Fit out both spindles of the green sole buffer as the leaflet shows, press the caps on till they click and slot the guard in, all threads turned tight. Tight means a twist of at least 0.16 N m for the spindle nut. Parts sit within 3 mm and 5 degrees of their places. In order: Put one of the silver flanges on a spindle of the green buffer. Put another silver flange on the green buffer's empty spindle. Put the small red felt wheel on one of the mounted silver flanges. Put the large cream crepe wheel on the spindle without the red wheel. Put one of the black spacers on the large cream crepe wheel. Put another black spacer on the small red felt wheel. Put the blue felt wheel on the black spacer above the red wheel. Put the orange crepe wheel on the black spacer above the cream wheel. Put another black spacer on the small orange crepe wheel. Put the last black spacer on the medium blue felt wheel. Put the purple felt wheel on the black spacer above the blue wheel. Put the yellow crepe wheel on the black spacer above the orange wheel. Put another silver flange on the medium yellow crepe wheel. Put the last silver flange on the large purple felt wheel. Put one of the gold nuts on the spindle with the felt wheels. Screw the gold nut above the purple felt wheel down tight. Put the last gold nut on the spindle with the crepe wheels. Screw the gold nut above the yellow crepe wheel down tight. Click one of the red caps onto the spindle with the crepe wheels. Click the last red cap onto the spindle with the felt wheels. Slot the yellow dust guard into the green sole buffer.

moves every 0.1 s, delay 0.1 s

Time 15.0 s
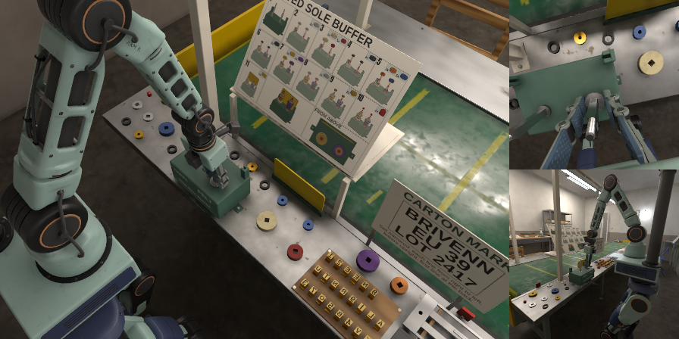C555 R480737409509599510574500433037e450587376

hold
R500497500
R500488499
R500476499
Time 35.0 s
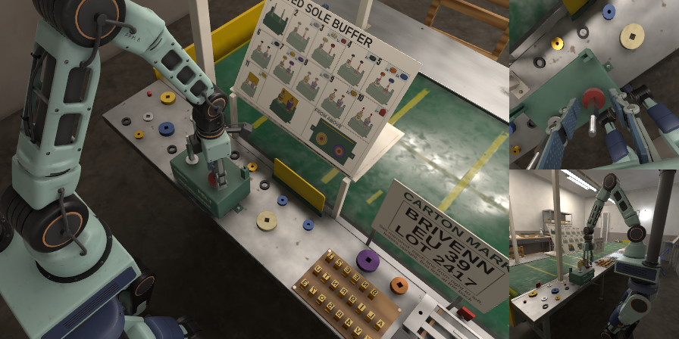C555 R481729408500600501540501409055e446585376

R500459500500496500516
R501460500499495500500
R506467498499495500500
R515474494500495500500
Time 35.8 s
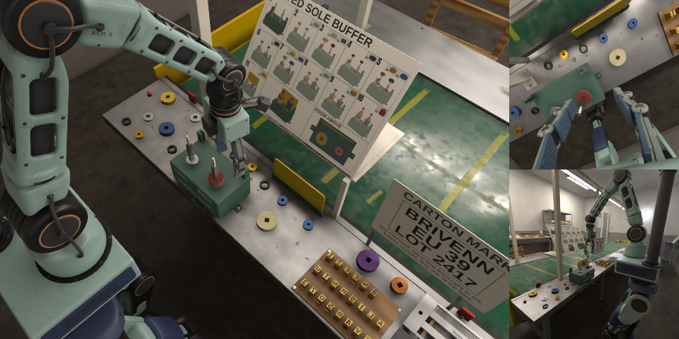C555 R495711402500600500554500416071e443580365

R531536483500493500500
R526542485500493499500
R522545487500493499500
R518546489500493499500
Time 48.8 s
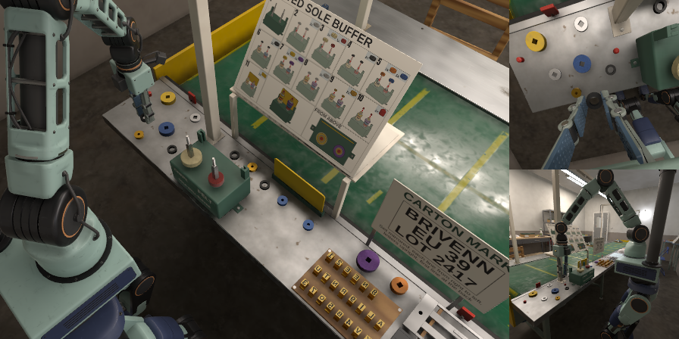C555 R432725454500600501571501430028e428589392

R534474469
R534474469
R535476468
R535480468
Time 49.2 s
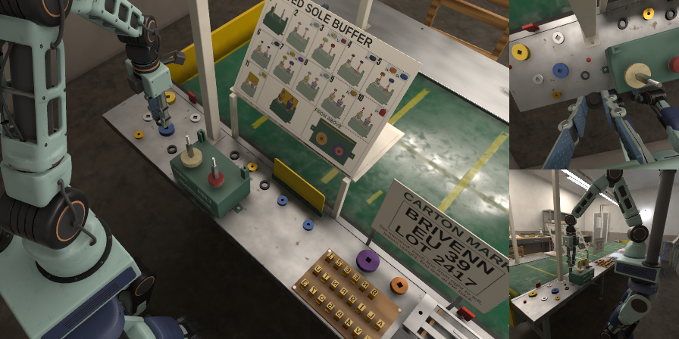C555 R447714440500600501571501430028e431581377

R534485470
R530489474
R522494481
R513498489
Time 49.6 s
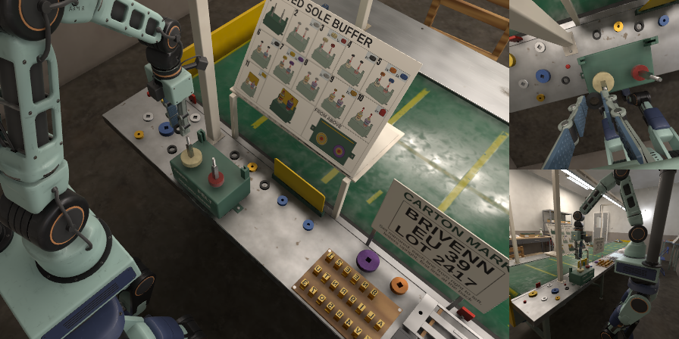C555 R461707428500600500571500430028e432578369

hold
hold
R500500500
hold
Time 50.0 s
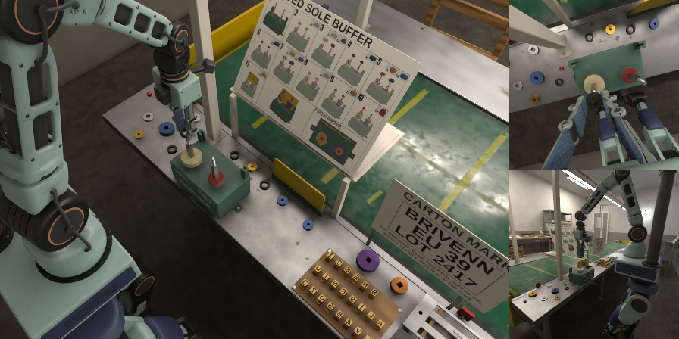C555 R463707426500600500571500430028e432578368

R500505500
R500513501
R501522502
R501530501
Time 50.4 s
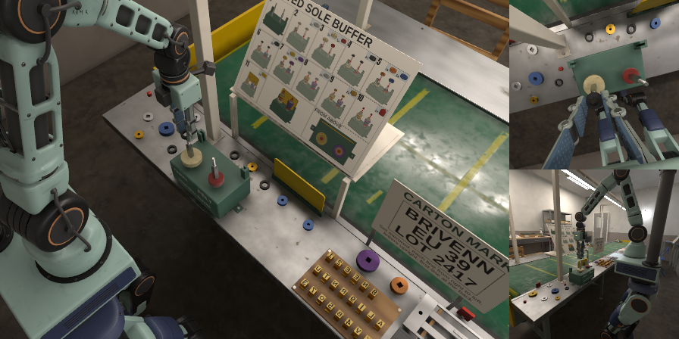C555 R463711426500600500571500430028e434580372

R500532500
R500530499
R500526499
R500522499
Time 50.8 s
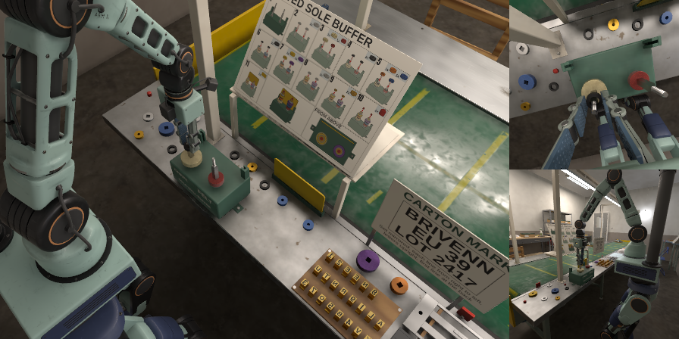C555 R463725426500600500571500430028e439585380

R500517499
R500511499
R500506499
hold
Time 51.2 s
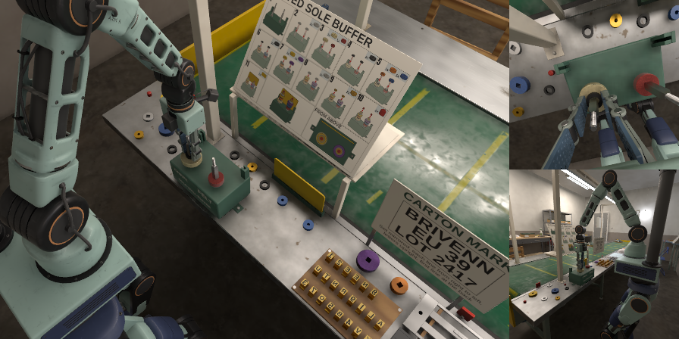C555 R463731426500600501571500430028e441587384

hold
hold
R500501500500500500515
hold
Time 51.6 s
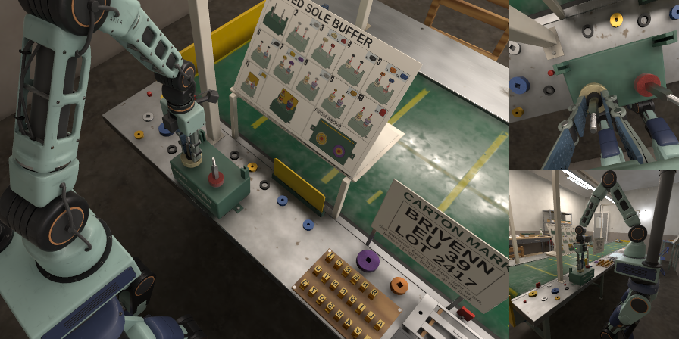C555 R463732426500600500571500430031e441587384

R501500500
hold
R500494500
R500485500
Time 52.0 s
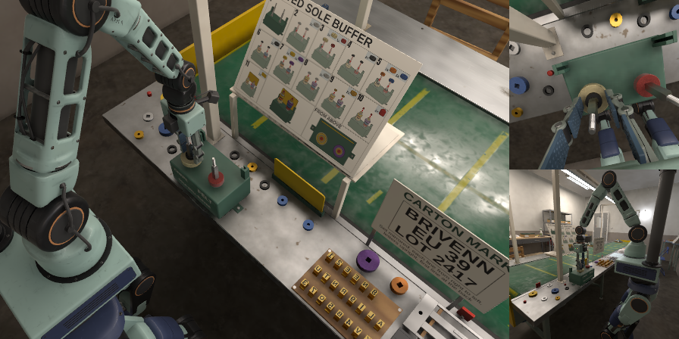C555 R463731426500600500571500430043e441587383

R499473500
R500462500
R502460501
R505464501
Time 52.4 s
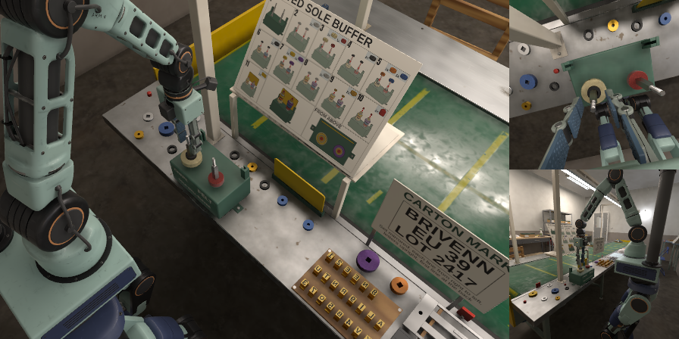C555 R463716426500600501571500430043e435581374

R516473501
R532482501
R544494501
R549507500
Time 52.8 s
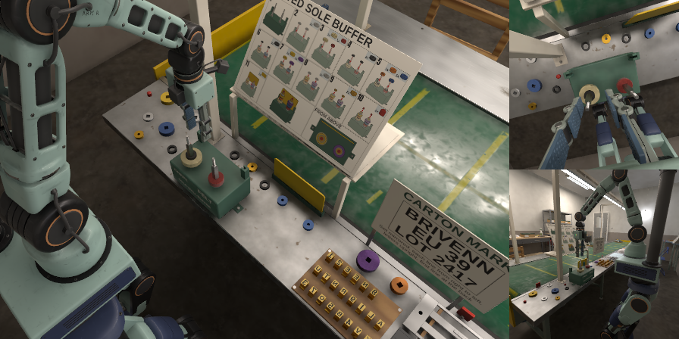C555 R476708426500600500571500430043e438580371

R547520499
R544530497
R539537494
R533540493
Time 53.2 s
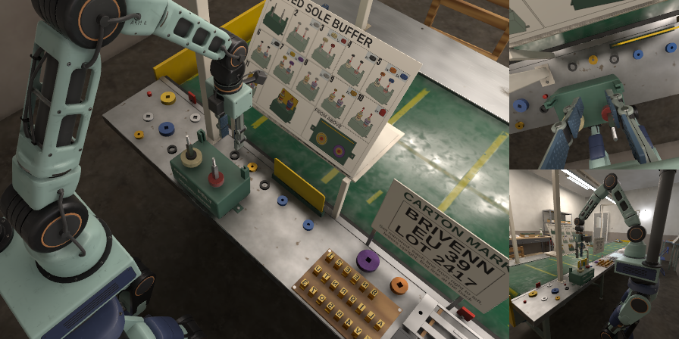C555 R495720425499600500571500430043e452589379

R530543493
R529545493
R527546493
R523545494
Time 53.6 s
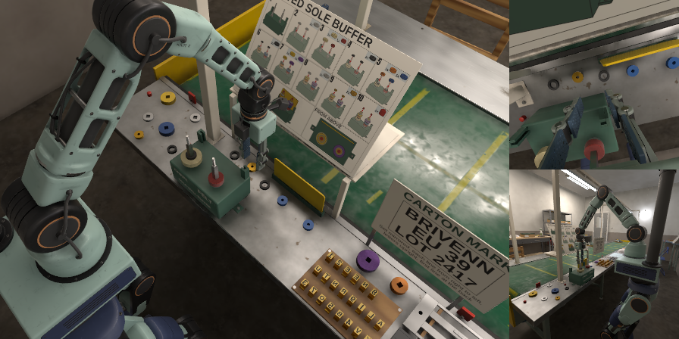C555 R508739422499600500571501430043e466601385

R518542495
R512537497
R506528499
R501520499
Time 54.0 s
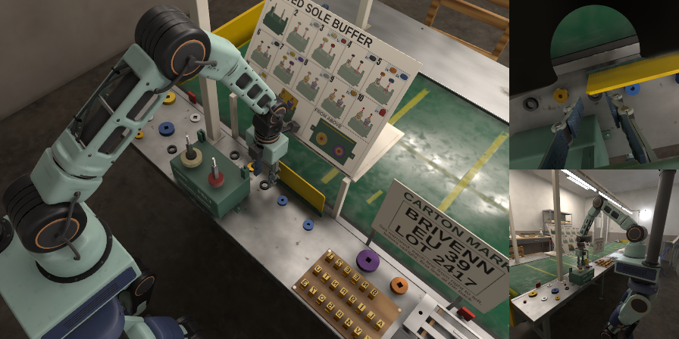C555 R513755420499600500571501430043e475613388

R500511500
R499504500500500499500
hold
R500500500
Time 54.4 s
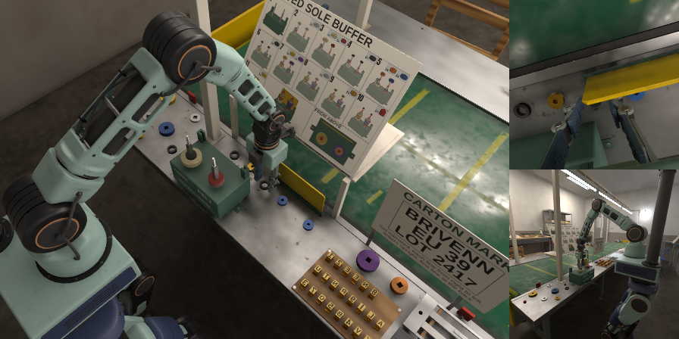C555 R513758420500600500571500430043e475615389

hold
R500502500
R500504501
R501505501
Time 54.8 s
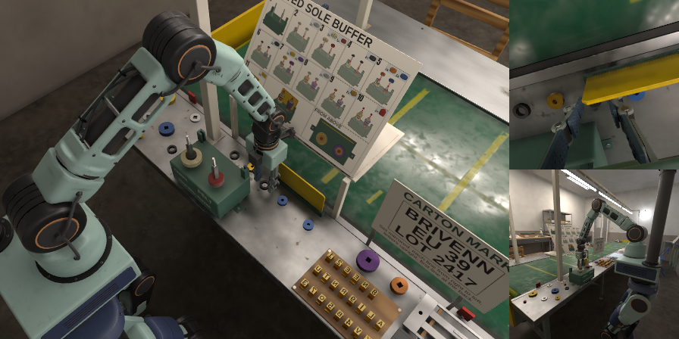C555 R513759420500600500571500430043e476615390

R500504500
R500503499
hold
R500500500
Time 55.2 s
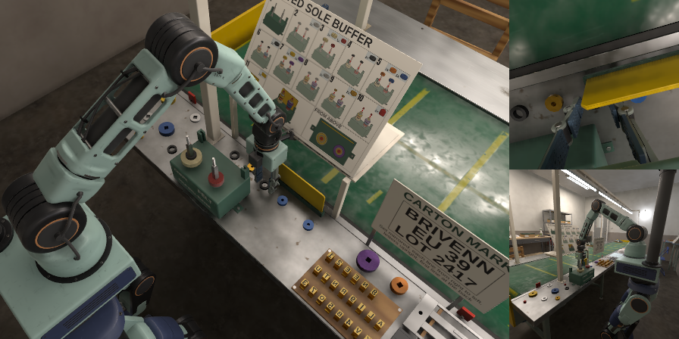C555 R513760420500600500571500430043e476616390

R499500500500500500475
R499500500
R500500500
hold
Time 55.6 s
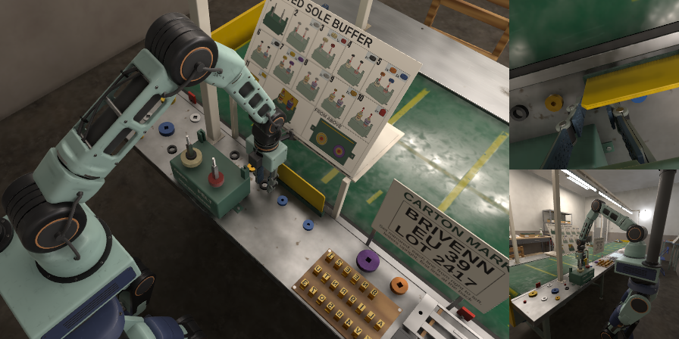C555 R513760420500600500571500430029e476616390

hold
hold
R500498500
R500491500
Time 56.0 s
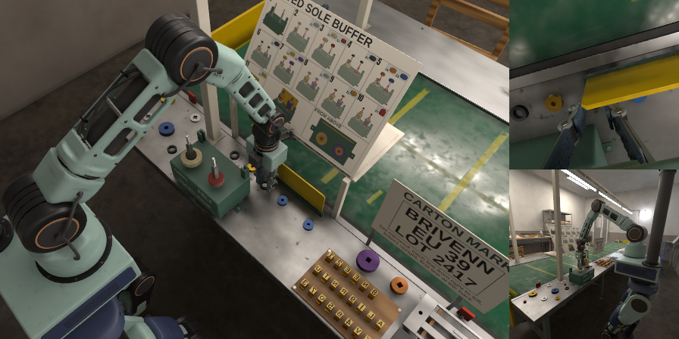C555 R513760420500600500571500430028e476616390

R499482500
R497470502
R495460503
R493456502
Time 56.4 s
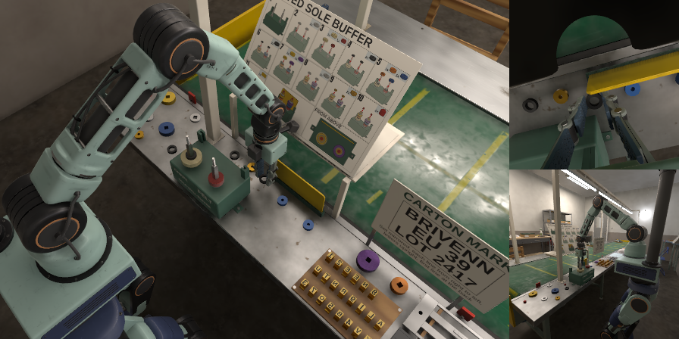C555 R512748421501600501571500430028e471607387

R491454502
R486454499
R480455495
R474459491
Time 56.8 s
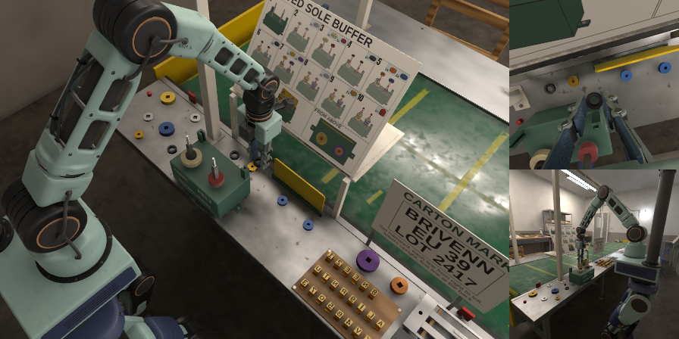C555 R506727420501600501571500430028e460594380

R471464489
R468467487
R466471485
R465475484
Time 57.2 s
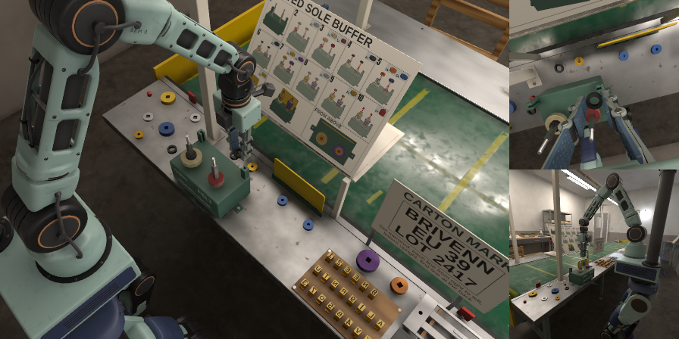C555 R492713415501600501571500430028e445582370

R468481485
R476489487
R484496491
R492500496
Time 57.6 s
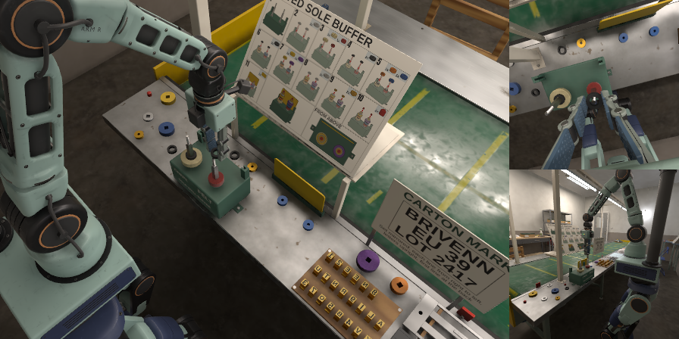C555 R482707409501600500571500430028e436577362

hold
R500500500500500501500
hold
hold
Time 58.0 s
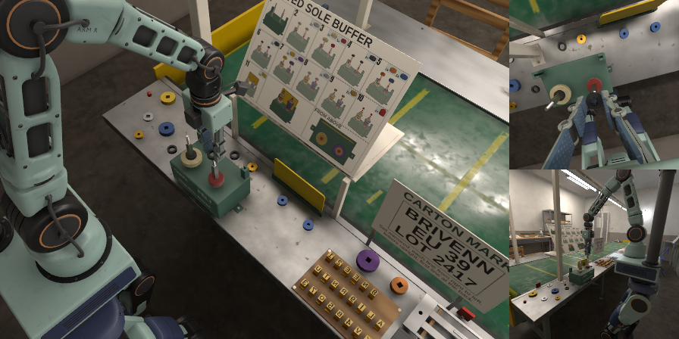C555 R481707409500600500571500430028e436577362

R500509500
R500519500
R500527500
R499531499
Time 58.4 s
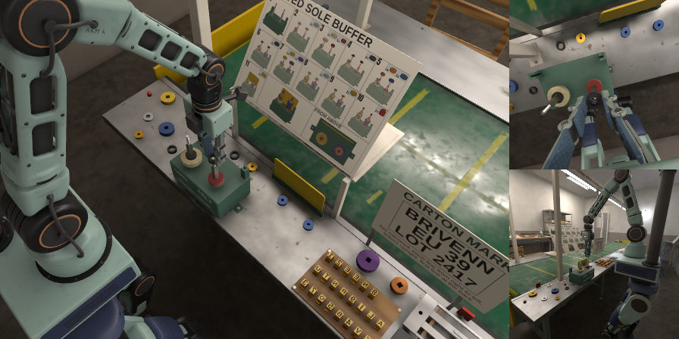C555 R481714409499600500571500430028e440579366

R500532499
R501529500
R500525499500500499500
R500519499
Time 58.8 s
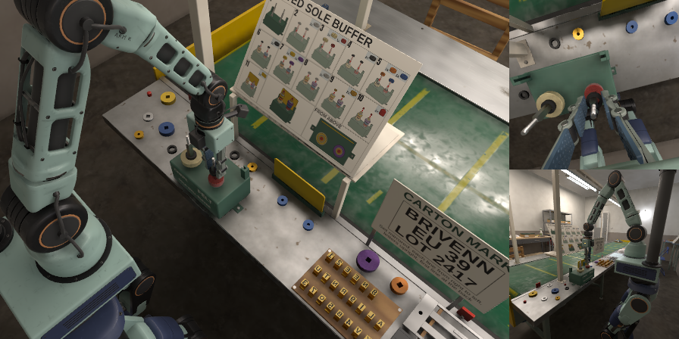C555 R481727409500600500571500430028e447584373

R500513499
R501509499
R500505499
hold
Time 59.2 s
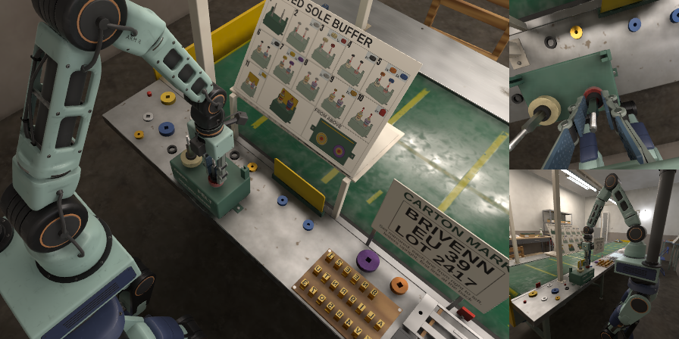C555 R481731409500600500571500430028e449586375

hold
R500500499500500500514
hold
hold
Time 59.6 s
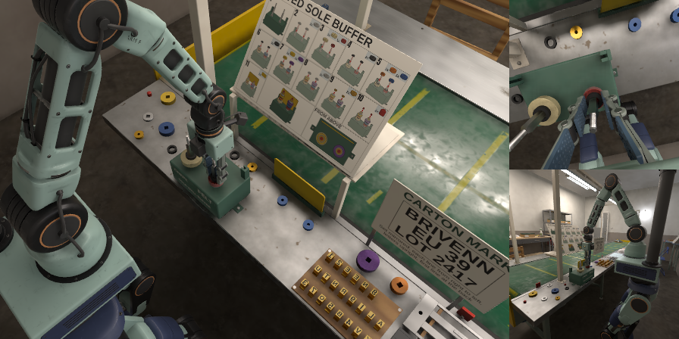C555 R481731408500600500571500430036e449586375

hold
R500498501
R500491501
R500481500
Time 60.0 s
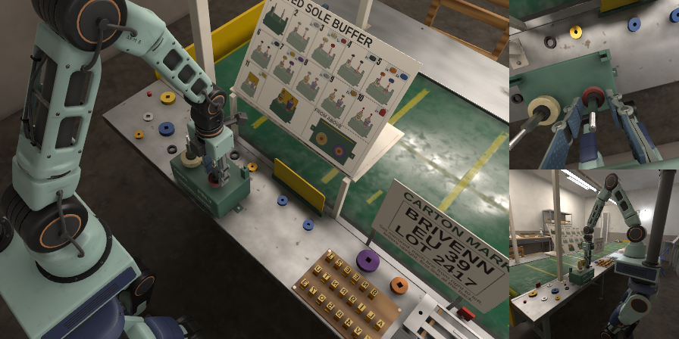C555 R481730408500600500571500430043e448585374

R500468500
R500460501500500500520
R499461503
R496467507
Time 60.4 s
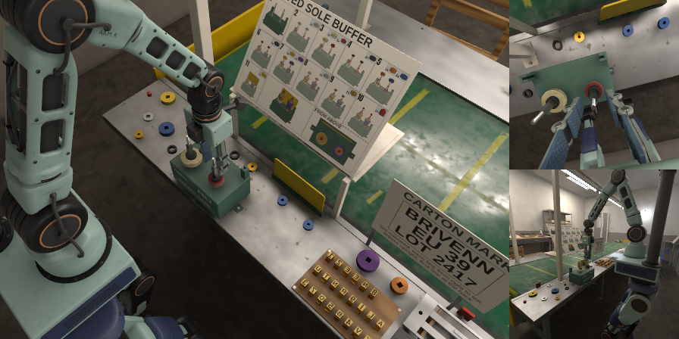C555 R480714409501600501571500430052e439579366

R490475518
R484484529
R478495538
R475506541
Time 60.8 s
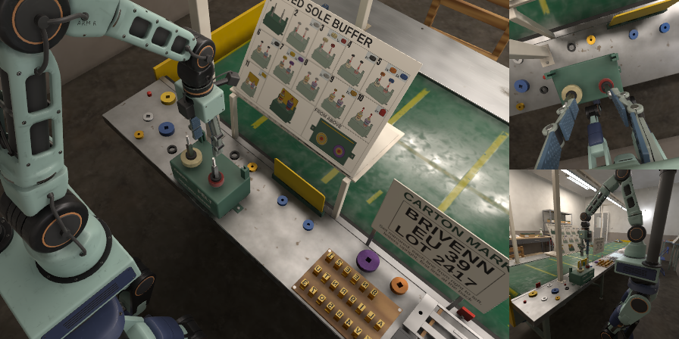C555 R474707420501600500571499430063e435578367

R474516540500500501500
R474522538
R474526537
R475528534
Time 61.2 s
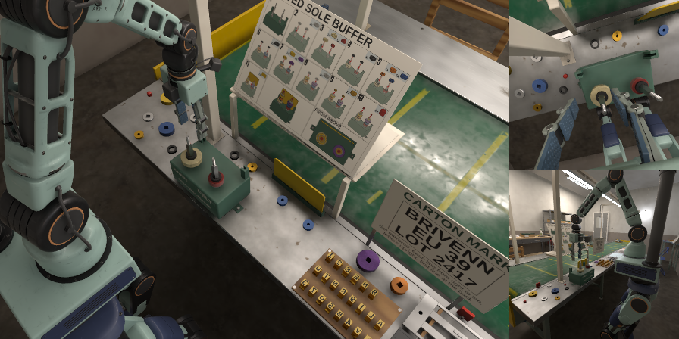C555 R463716437500600499571499430063e437584380

R475530533
R475530534
R476530533
R475530533
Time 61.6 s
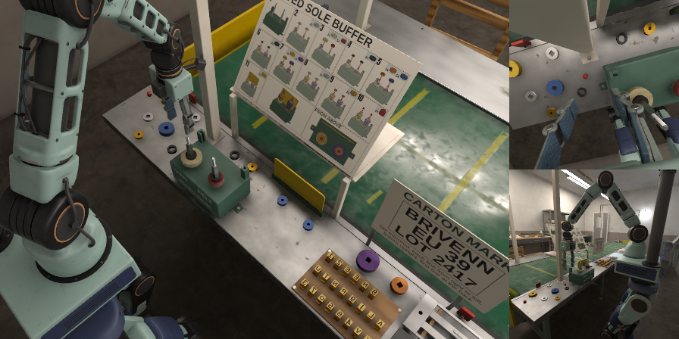C555 R452729452500600499571499430063e436593395

R475531533
R476531532
R477532530
R480532527
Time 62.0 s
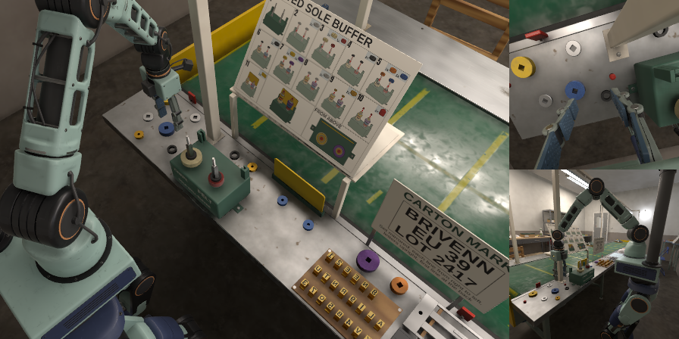C555 R441743466500600499571499430063e432606410

R485530520
R491526512
R497521506
R499515502
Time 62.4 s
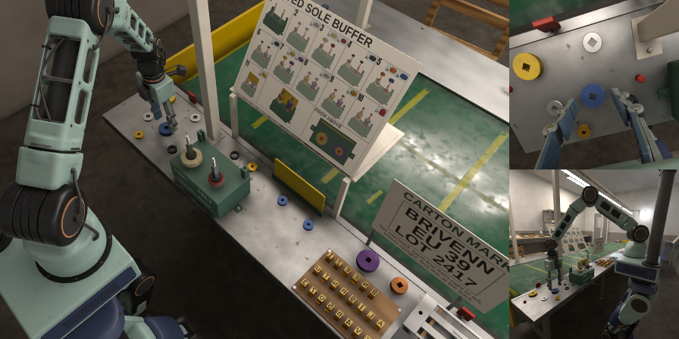C555 R436755472500600500571500430063e430616417

R500507500
hold
hold
hold
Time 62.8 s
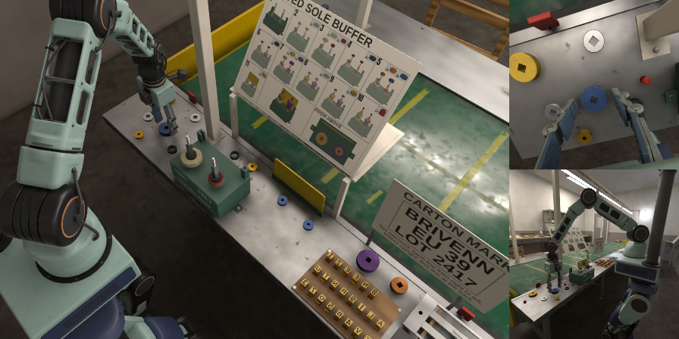C555 R436756472500600500571500430063e430617418

R500505500
R500509500
R500509500
R500505500
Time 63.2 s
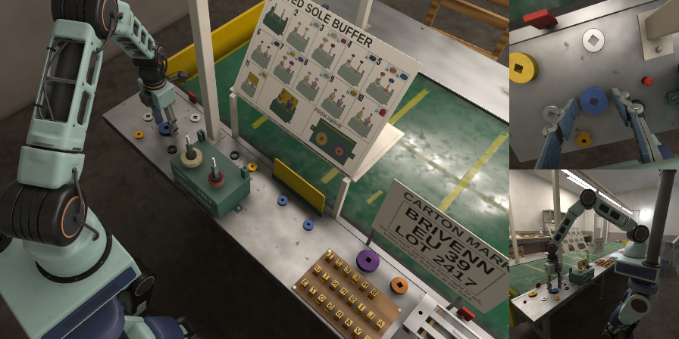C555 R436759472500600500571500430063e431619419

R500502500
hold
R500500500500500500475
hold
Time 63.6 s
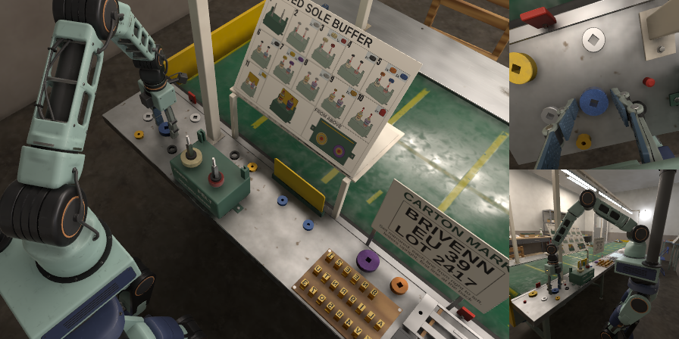C555 R436760472500600500571500430062e431619419

hold
hold
hold
hold
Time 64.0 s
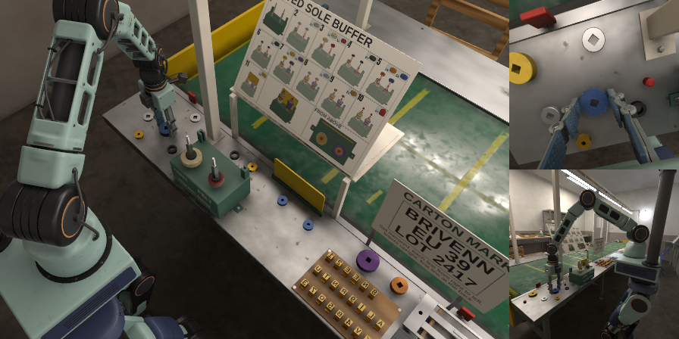C555 R436760472500600500571500430048e431619419

R500499500
R501490500500499500500
R502479498500498500500
R507467490500496500500
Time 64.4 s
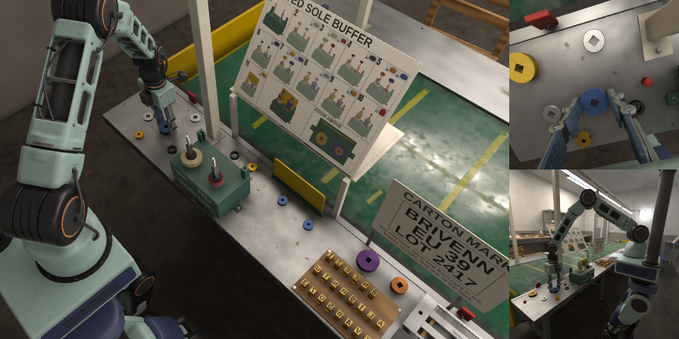C555 R437755472500600500572500431048e431616417

R514460483500493500500
R519456478499492500500
R521457475499492500500
R522459474499491500500
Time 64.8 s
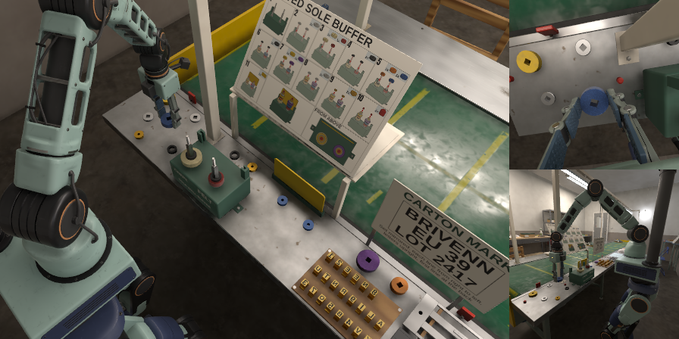C555 R444737463500600501580500439048e435601404

R523459473499491500500
R524460471499491501500
R524462470499492501500
R526464468499491500500
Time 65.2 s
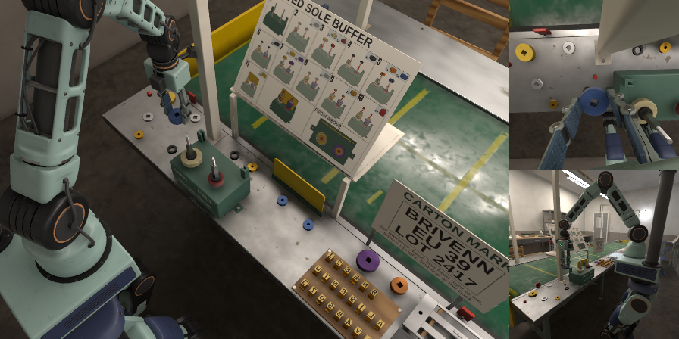C555 R455719450500600501587501451048e438588388

R526468466499491500500
R527474463499492500500
R529480459499492500500
R530489456499491500500
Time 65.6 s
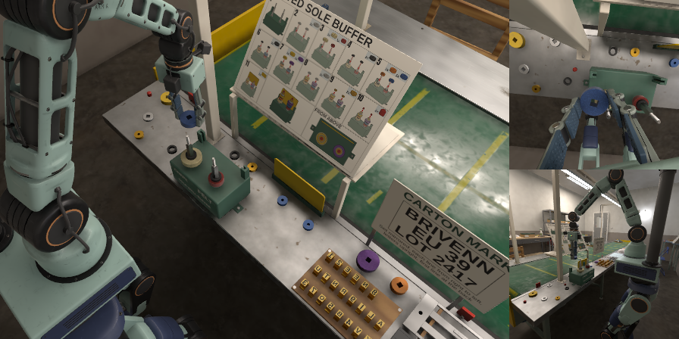C555 R467707434500600501593500463048e438581372

R529496455499491500500
R526500455499492499500
R522502458500493499500
R516502468499495500500
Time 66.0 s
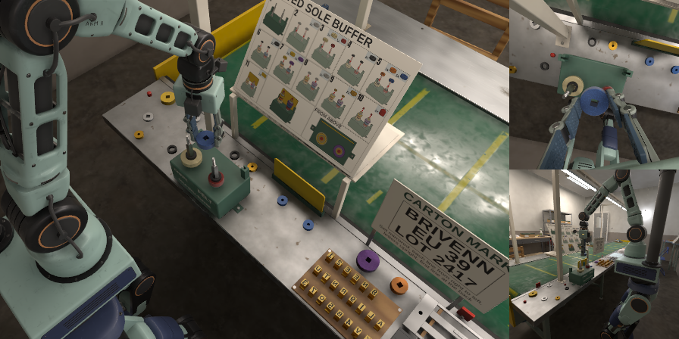C555 R478707414500600501597500475048e438578362

R510501479499497500500
R504501489
hold
hold
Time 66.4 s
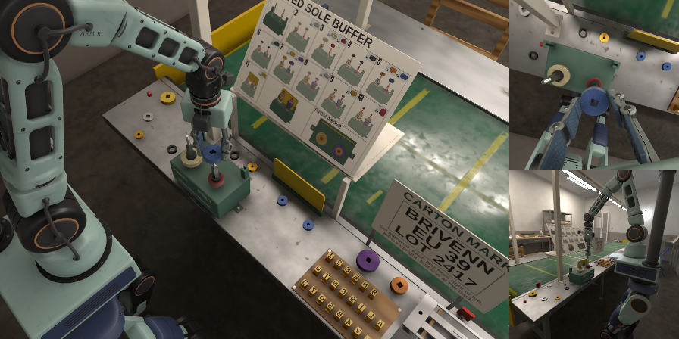C555 R481707408500600500597500477048e438577360

hold
hold
R500507501
R499514501
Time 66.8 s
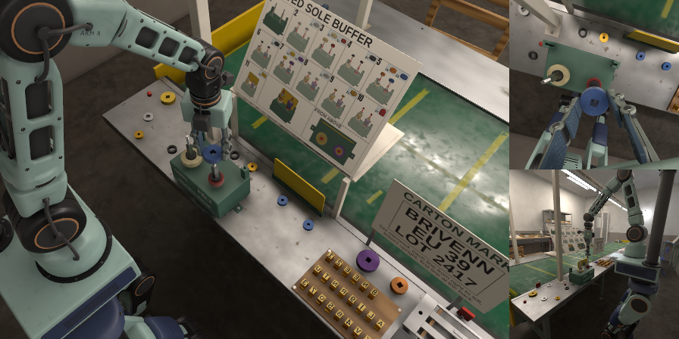C555 R481708409500600500597500477048e438578361

R499517500
R500517500
R500518500
R500519500
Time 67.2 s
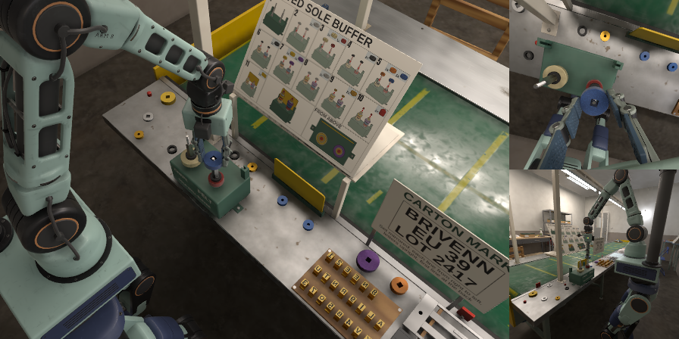C555 R480716409500600500597500477048e443580365

R500520499
R500521499
R501520500
R501518500
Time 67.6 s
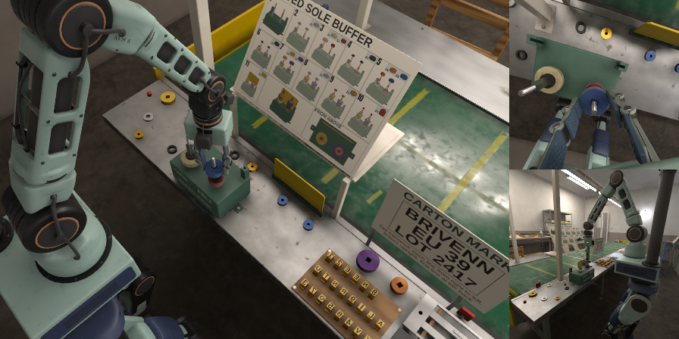C555 R480725409500600500597501477048e448583369

R500514499
R500509499
R500504499
hold
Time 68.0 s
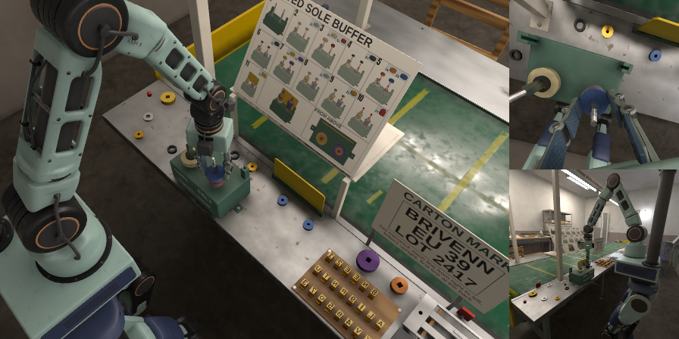C555 R480729409500600500597500477048e450585372

hold
R501501499500500500514
hold
R500500500
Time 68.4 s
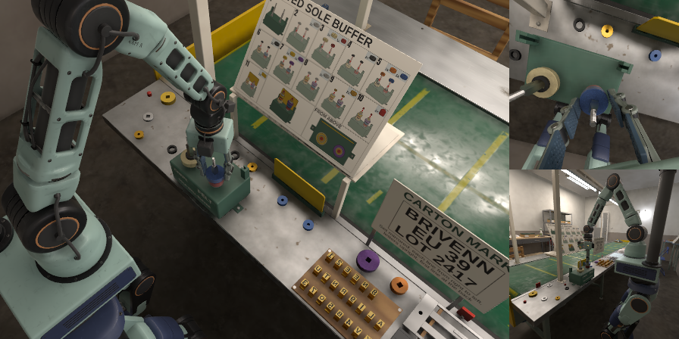C555 R481729408500600500597500477062e451585372

hold
R500494501
R500485500
R500473500500501499500
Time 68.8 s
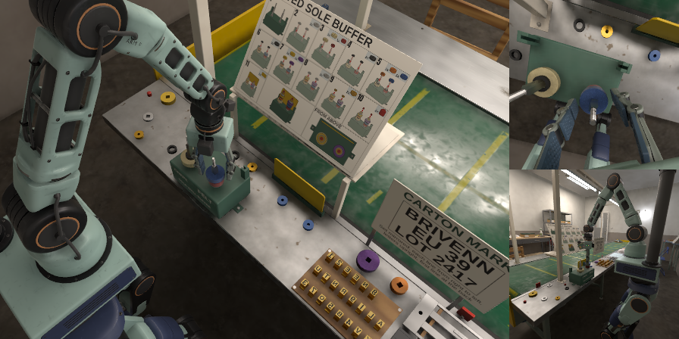C555 R481726409500600500597500477062e449584370

R499461500501502499500
R503459499501503500493
R510465495501504500500
R521475488501504500500
